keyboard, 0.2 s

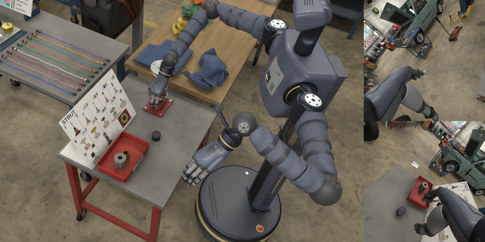R 35 1273 1205, 1 100 0, -51 1 -86, 60, tips 15 9 124, 24 84 125, 6 84 126, -10 40 66, -21 39 60. L 171 960 625, 0 100 0, 87 0 50, 96, tips 15 12 123, 21 -106 124, 4 -106 125, -13 -107 122, -28 -104 102. Base. Camera 1512, 9 76 65, 99 -11 0

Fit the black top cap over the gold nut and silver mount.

R> f12 s6 x1
